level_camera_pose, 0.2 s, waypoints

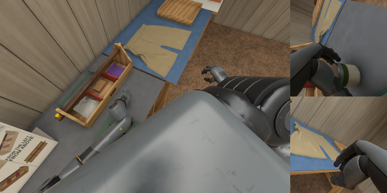R 368 590 427, -13 87 47, -26 -48 84, 20, tips 16 28 124, 25 65 125, 6 65 124, -13 40 66. L -145 702 306, -39 90 21, -45 1 -89, 81, tips 17 3 124, 28 -94 125, 6 -94 125, -13 -40 66. Base. Head -36 64. Camera 757, 0 90 44, 100 0 0
R592647357487587547474452584020t500500500i500500500m500500500r500500500 L464675326461590521455501411081t500500500i500500500m500500500r500500500 B500500500 E500500

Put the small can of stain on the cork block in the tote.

R592647357487587547474451583021m500499500r500500499 L464676326461590521454501411080t500498499
